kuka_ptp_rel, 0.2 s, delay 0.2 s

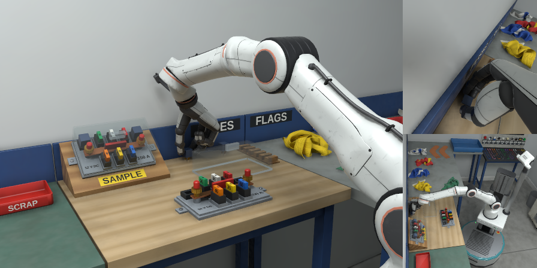R joints 50 50 53 -52 73 83, 514 -682 36, 31 -12 -94, -70 -70 -14, 28, tips 22 41 176, 34 91 178, 9 91 177, -14 57 94, -31 55 85. Torso joints 402. Base. Camera 310 536 415, 12 -96 -26, -99 -12 -2

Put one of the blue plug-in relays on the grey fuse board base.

GRIP(22.7)
SET_thumb({thumb_x 0.1, thumb_y -1.6, thumb_z 0.1})
SET_index({index_x -0.4, index_y -0.2, index_z 0.1})
SET_middle({middle_x 0.0, middle_y -1.2, middle_z 0.1})
